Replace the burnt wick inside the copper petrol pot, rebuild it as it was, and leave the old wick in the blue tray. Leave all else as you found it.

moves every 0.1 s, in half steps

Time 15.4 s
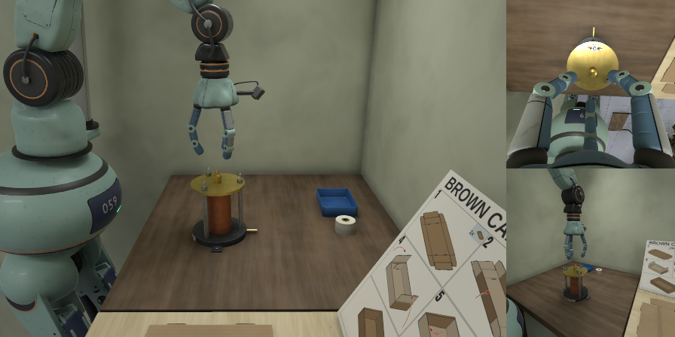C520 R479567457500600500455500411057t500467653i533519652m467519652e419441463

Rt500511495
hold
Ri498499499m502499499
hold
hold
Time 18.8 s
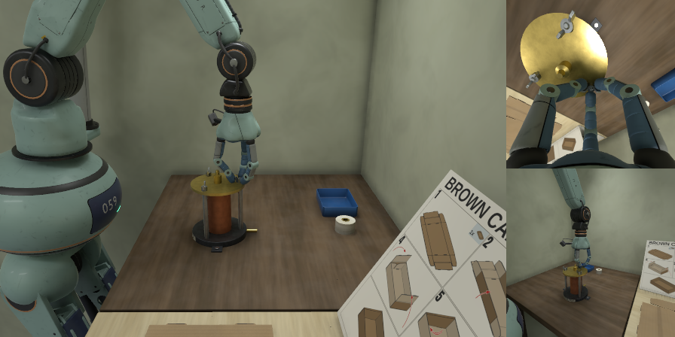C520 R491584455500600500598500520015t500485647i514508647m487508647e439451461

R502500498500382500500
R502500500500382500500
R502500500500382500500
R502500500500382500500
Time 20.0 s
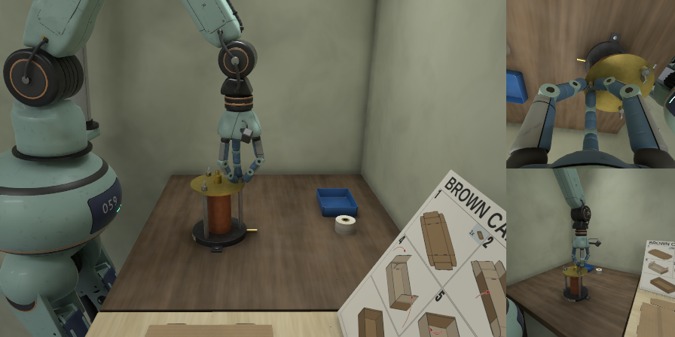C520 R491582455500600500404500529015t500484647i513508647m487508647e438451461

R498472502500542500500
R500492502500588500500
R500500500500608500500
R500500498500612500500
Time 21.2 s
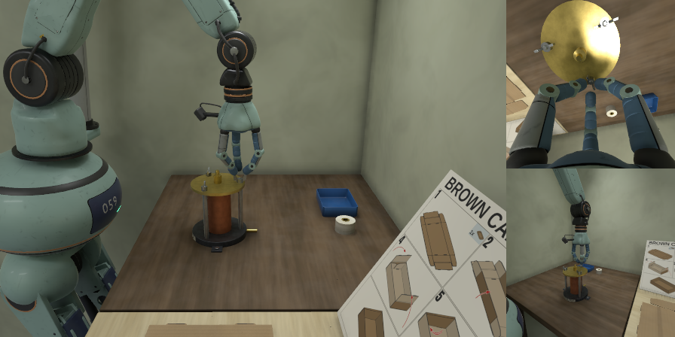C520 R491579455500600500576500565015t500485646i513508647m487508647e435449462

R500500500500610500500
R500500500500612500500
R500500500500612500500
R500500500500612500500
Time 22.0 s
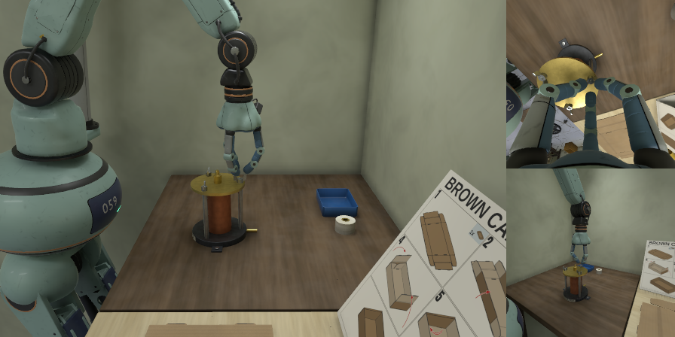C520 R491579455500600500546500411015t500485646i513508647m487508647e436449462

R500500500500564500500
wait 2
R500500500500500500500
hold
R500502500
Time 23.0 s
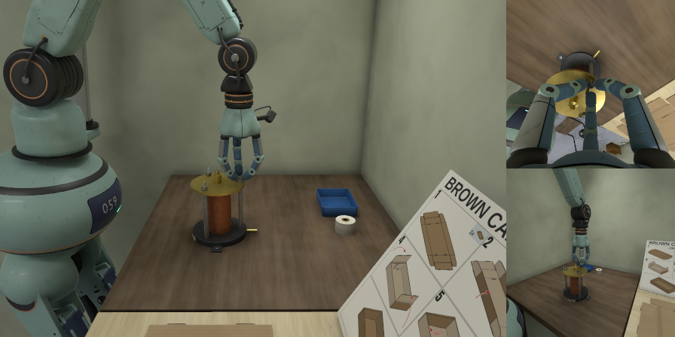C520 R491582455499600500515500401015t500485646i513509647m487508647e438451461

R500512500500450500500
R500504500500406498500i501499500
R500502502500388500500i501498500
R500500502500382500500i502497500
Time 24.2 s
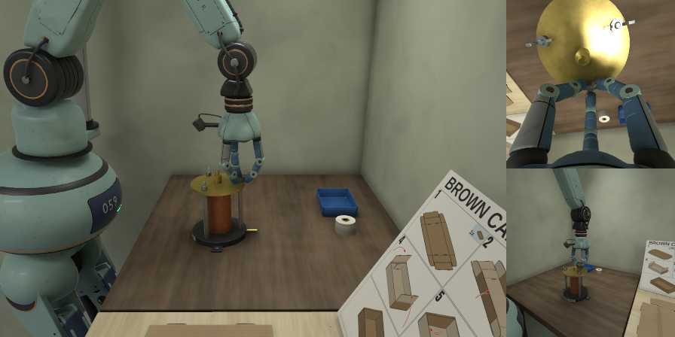C520 R491584456500600500566500575015t500485646i513508647m487508647e439451461

R500500500500382500500
R500500500500382500500
R498500498500382500500
R500500498500382500500
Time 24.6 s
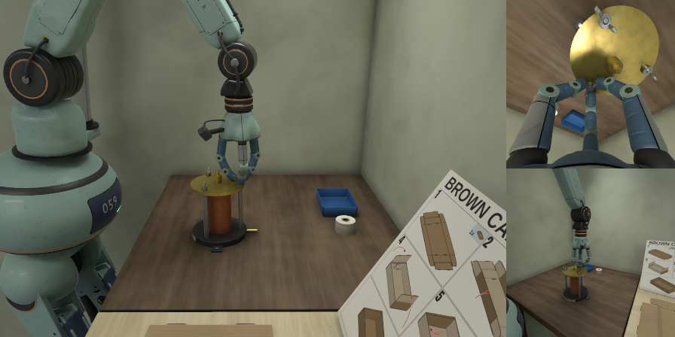C520 R491584456500600500482500598015t500485646i513507647m487508647e439451461

R500502498500384500500
R500498498500390498500
R500480498500430498500
R502464500500484500500
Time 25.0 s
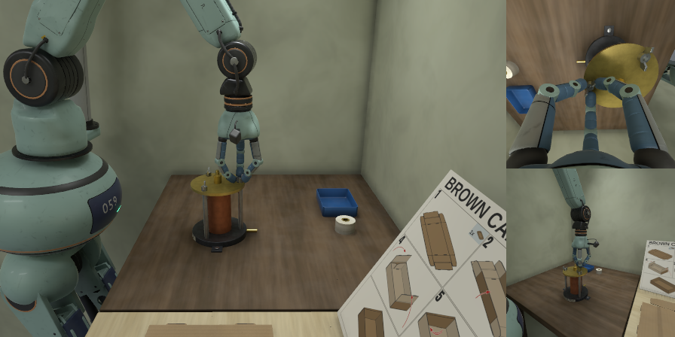C520 R491582455500600500414500551015t500485646i515507647m487508647e438451461

R502472500500546500500
R500490500500594500500i499500499
R500498500500614500500i498502500
R500500500500616502500i498503500
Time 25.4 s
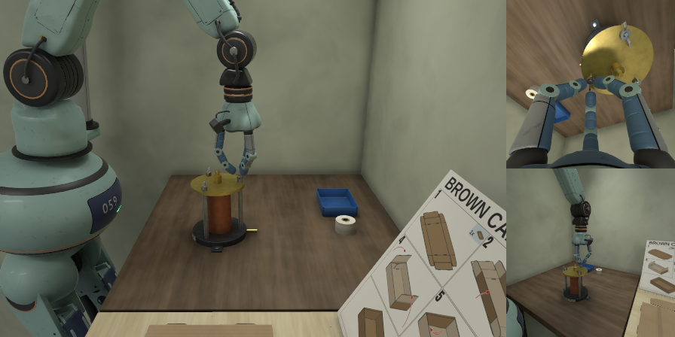C520 R491578455500600500456500590015t500485646i514506647m487508647e435449462

R500500500500616502500
R500502500500616500500
R500500500498616500500
R500500500500616500500
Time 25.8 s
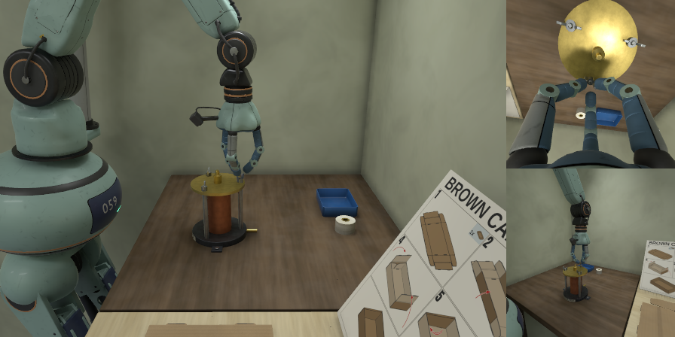C520 R491579455500600500530500595015t500485646i513508647m487508647e435449462

R500500500500616500500
R500500500500618500500
R500500500500618500500
R500500500500616500500
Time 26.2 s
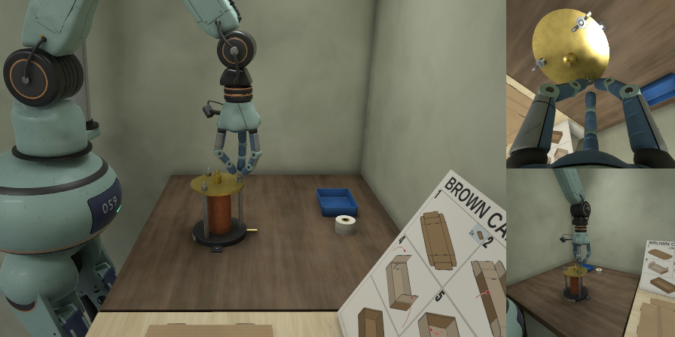C520 R491579456500600500596500527015t500485646i513508647m487508647e435449462

R500500500500616500500
R500500500500616500500
R500500500500616500500
R500500500500616500500
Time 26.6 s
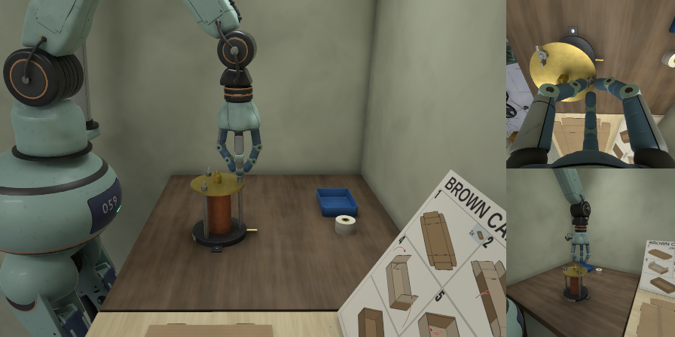C520 R491579455500600500582500443015t500485646i513508647m487508647e435449462

R500500500500616500500
R500500500500616500500
R500500500500616500500
R500500500500618500500
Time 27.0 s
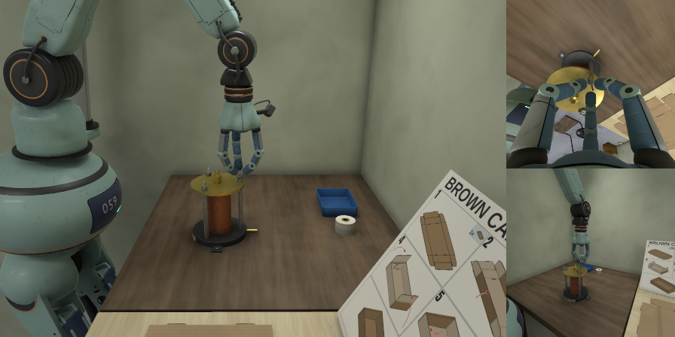C520 R491579456500600500519500402015t500485646i513508647m487508647e435449462

R500500500500616500500
R500500500500616500500
R500500500500616500500
R500500500500608500500
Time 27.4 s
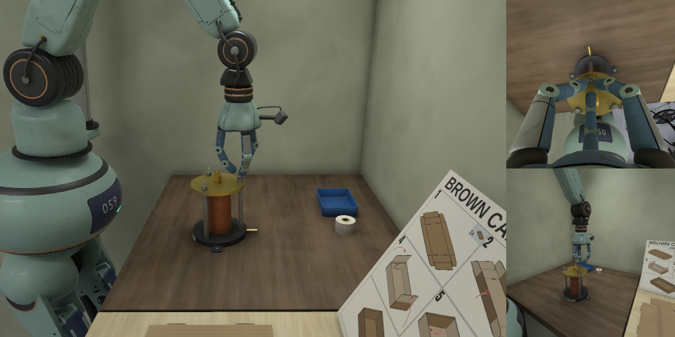C520 R491579455500600500428500430015t500485646i513508647m487508647e435449462

R500500500500568500500
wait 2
R500500500500500500500
hold
R500502500
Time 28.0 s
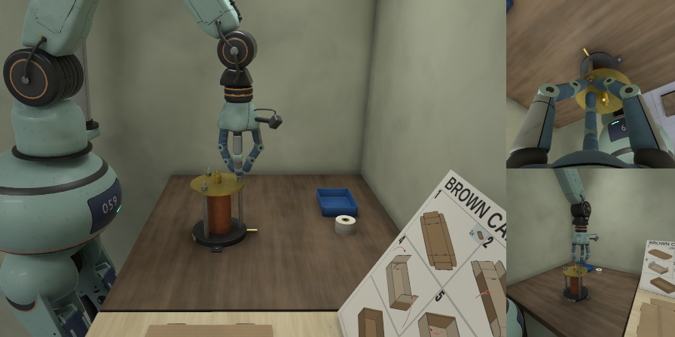C520 R491579455500600500411500455015t500485646i513508647m487508647e435449462

R500512500500494500500
R500524500500492500500
R500526500500494500500
R500520500500490500500
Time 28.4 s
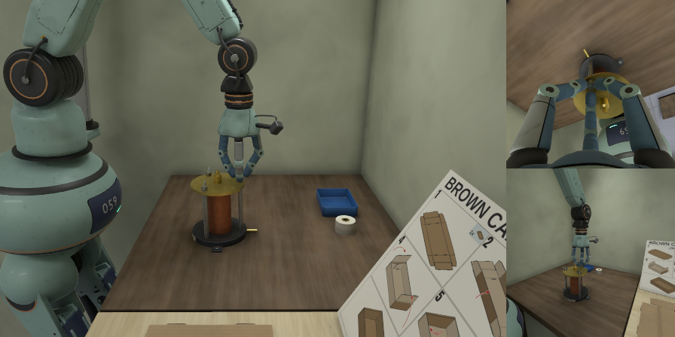C520 R491582455500600500413500451015t500485646i513508647m487508647e438451461

R498512500500450500500t500500501
R498504500500406500500
R498502502500384500500
R500500502500380500500
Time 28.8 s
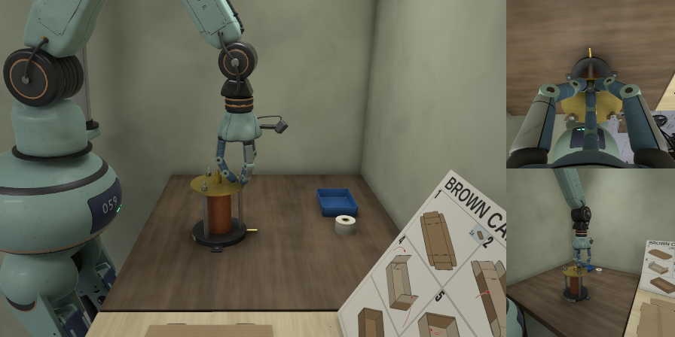C520 R491584455500600500454500411015t500484647i513508647m487508647e439452461

R498500500500380500500
R498500500500380500500
R498500500500382500500t500501499
R500500498500382500500
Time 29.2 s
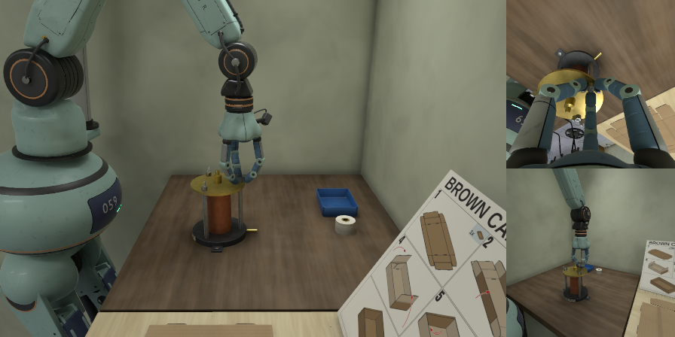C520 R491584456500600500541500409015t500484647i513508647m487508647e439451461

R500500498502380500500
R500500498502380500500
R500500498500382500500
R500500498500382500500
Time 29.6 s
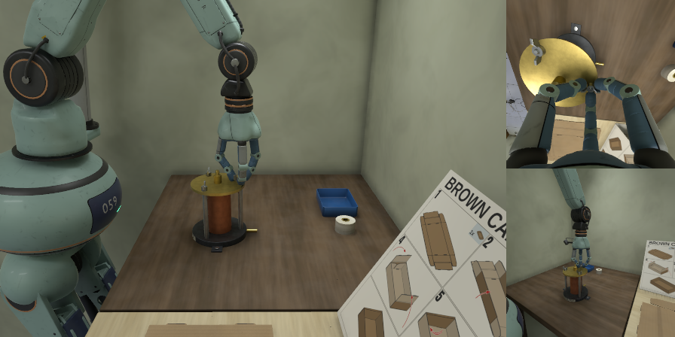C520 R491584456500600500597500476015t500484647i513508647m487508647e439452461

R500500498500382500500
R502500498500382500500
R502500500500382500500
R502500500500380500500
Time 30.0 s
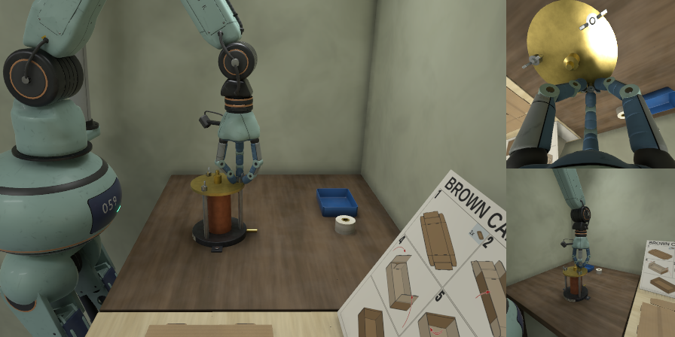C520 R491584456499600500580501561015t500484646i513508647m487508647e439452461

R502500498502382498500
R502500498502382500500
R502500500500382500500
R502500502500382498500
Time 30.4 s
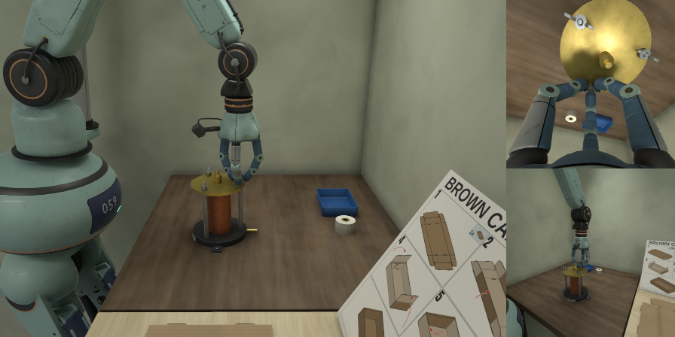C520 R491584455499600500503500600015t500484646i513508647m487508647e439452461

R502500500500380498500
R500498500500390500500
R500480502500430500500
R502464502500482500500
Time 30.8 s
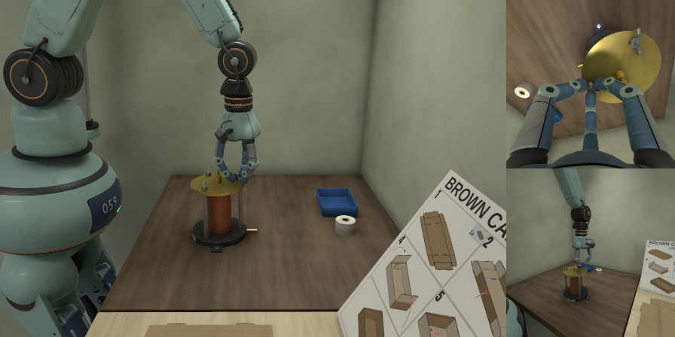C520 R491582455500600500434500575015t500484647i513508647m487508647e438451461

R500472500500544500500
R500490500500590500500
R500500500500608500500
R500500500500610502500
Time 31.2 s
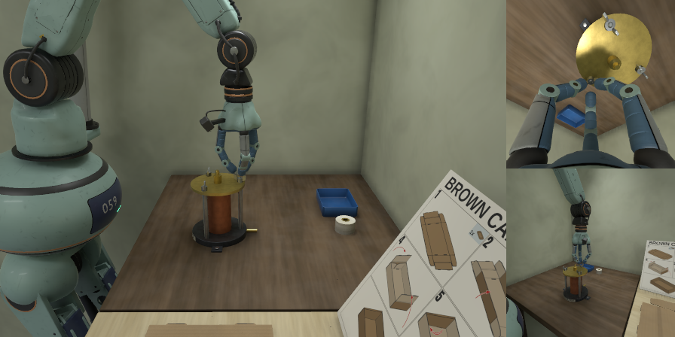C520 R491579455500600500483500599015t500485646i513508647m487508647e435449462

R500500500500612502500
R500500500500612500500
R500500500500612500500
R500500500500612500500
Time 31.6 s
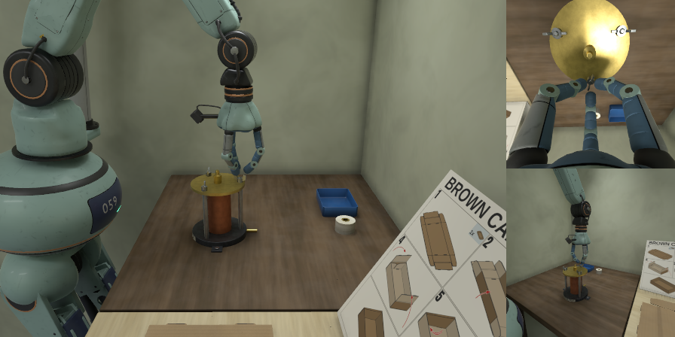C520 R491579455500600500562500578015t500485646i513508647m487508647e435449462

R500500500500612500500
R500500500500612500500
R500500500500614500500
R500500500500614500500
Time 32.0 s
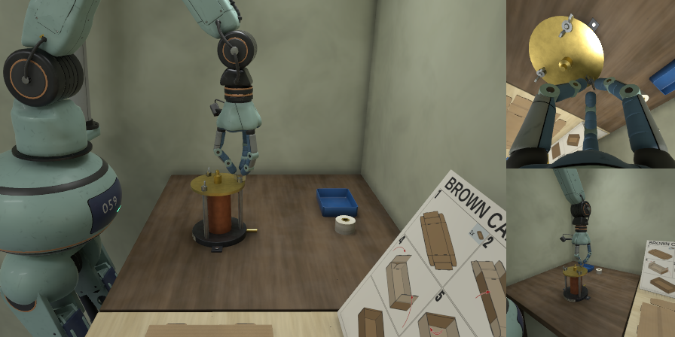C520 R491579455500600500600500505015t500485646i513508647m487508647e435449462

R500500500500612500500
R500500500500610500500
R500500500500612500500
R500500500500612500500
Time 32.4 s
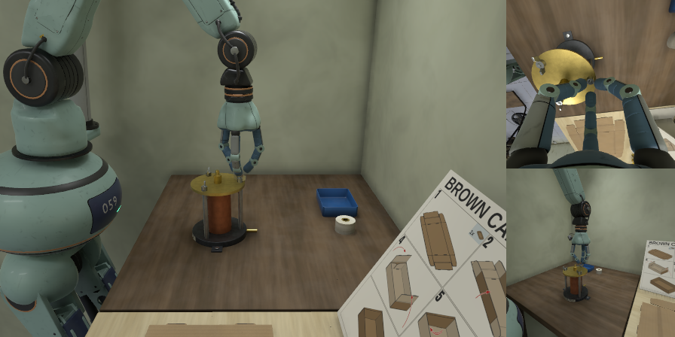C520 R491579455500600500569500428015t500485646i513508647m487508647e435449462

R500500500500610500500
R500500500500610500500
R500500500500610500500
R500500500500604500500
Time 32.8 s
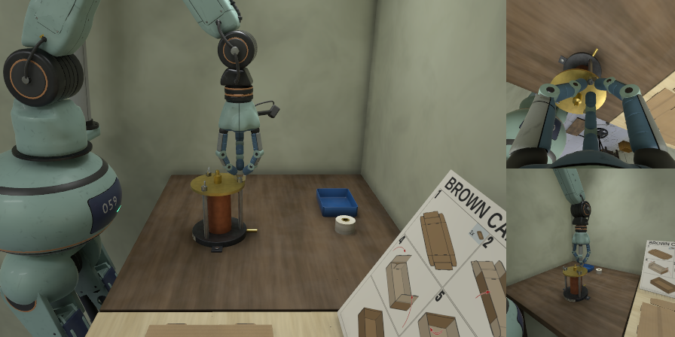C520 R491579455500600500492500400015t500485646i513508647m487508647e435449462

R500500500500564500500
R500500500500522500500
hold
hold
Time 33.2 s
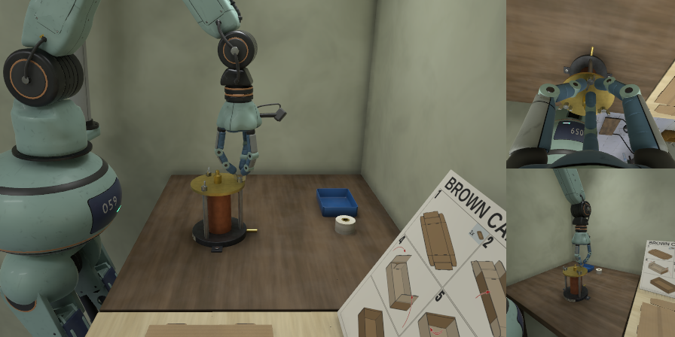C520 R491579455500600500464500407015t500485646i513508647m487508647e435449462

R498512500
R498524500500498500500
R500526500
R502520500500492500500
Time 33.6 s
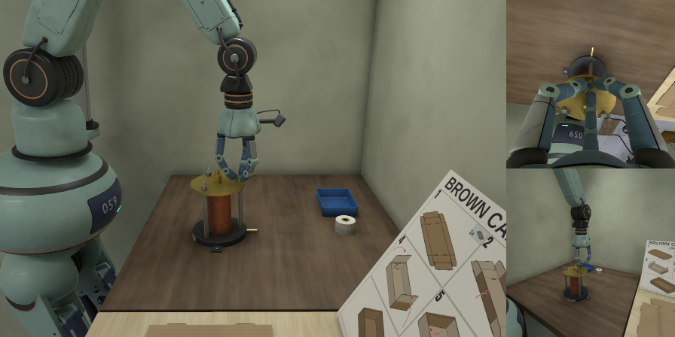C520 R491582455500600500465500406015t500485646i513508647m487508647e438451461

R500512500500452500500
R500504502500408500500
R500502502500388500500i501498500
R502500502500386500500
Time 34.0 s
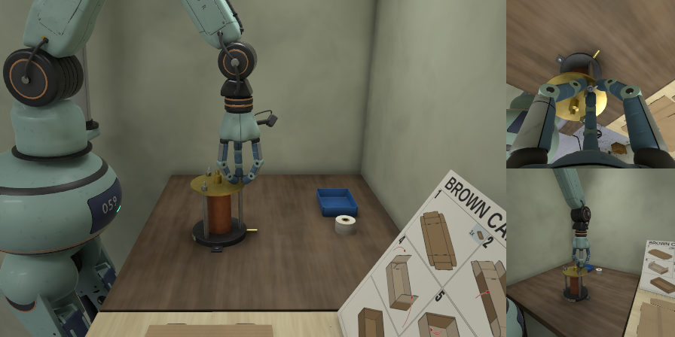C520 R491584455500600500521500402015t500485646i513510647m487508647e439452461

R500500500502384500500
R500500500502384500500i501496499
R500500500500386500500
R500500502500384500500i502495499
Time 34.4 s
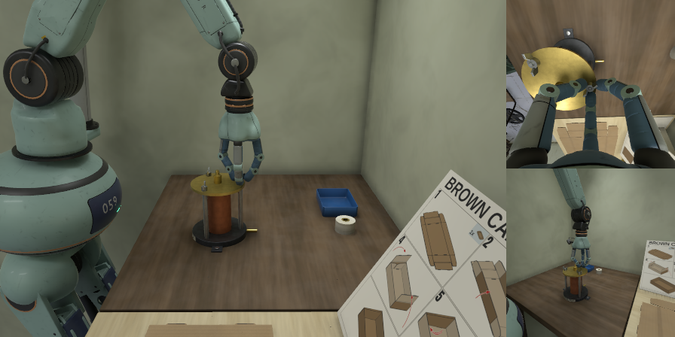C520 R491584455500600500589500453015t500485646i513510647m487508647e439452461

R498500502500384500500
R498500502500386500500i501495500
R498500500500386500500
R498500500500386500500
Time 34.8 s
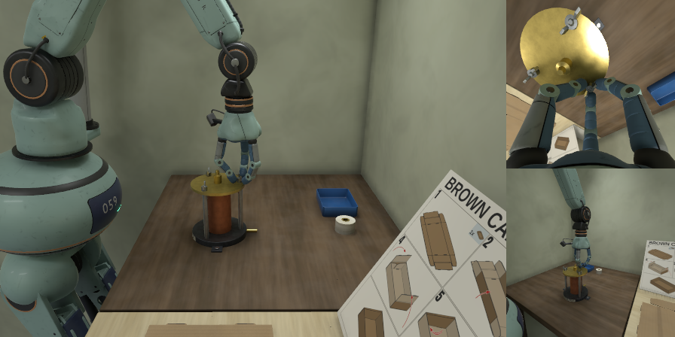C520 R491584455500600500596500528015t500485646i513508646m487508647e439452461

R498500500500384500500i501496500
R500500500500384500500
R500500500500386500500
R500500498500384500500
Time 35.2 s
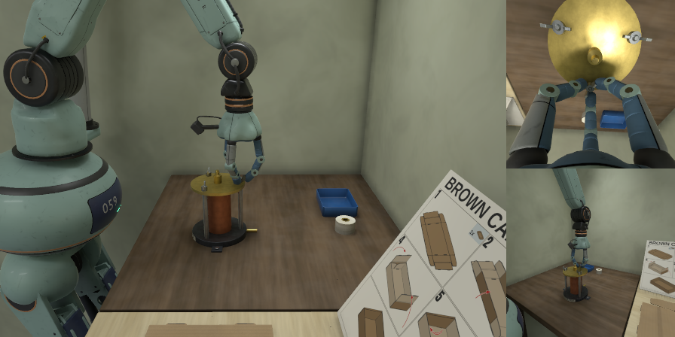C520 R491584456500600500530500595015t500485646i514508647m487508647e439451461

R498500498500384500500
R500502498500384500500
R500502498500386500500
R500500498500384500500i501496499
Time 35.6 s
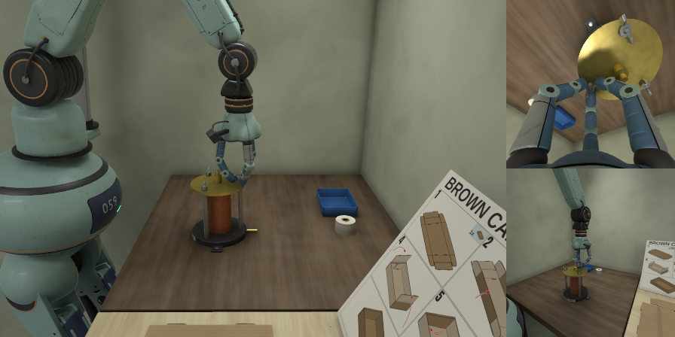C520 R491584456499600500446500584015t500485646i513508647m487508647e439452461

R500500498500384500500
R502496500500394498500
R502480500500432498500
R502464498500482500500
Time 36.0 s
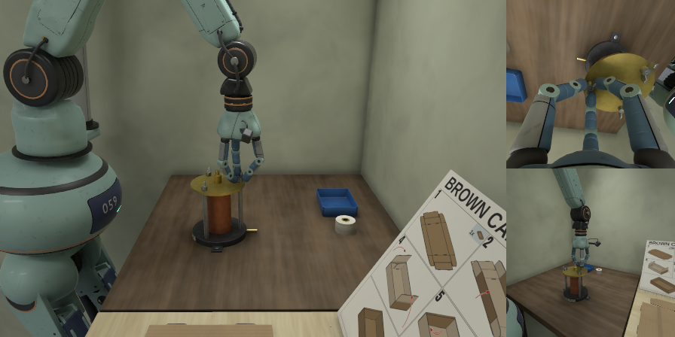C520 R491582456500600500404500528015t500485646i514507647m487508647e438451461

R502472498500538500500i500497499
R502490500500578500500
R500498500500594500500i499502500
R500500500500596500500i499503501
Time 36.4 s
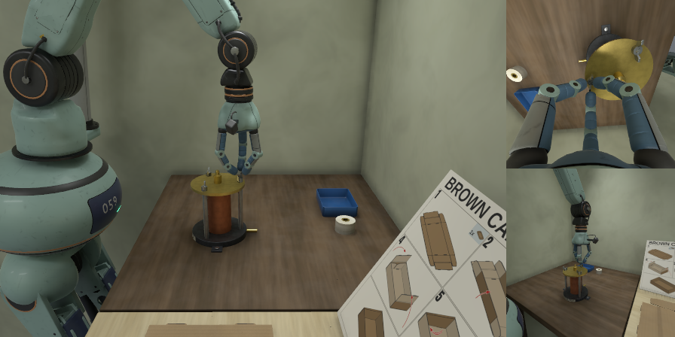C520 R491579455500600500427500568014t500485646i514505646m487508647e435449462

R500500500500596500500
R500500500500590500500
R500500500500554500500
R500500500500520502500
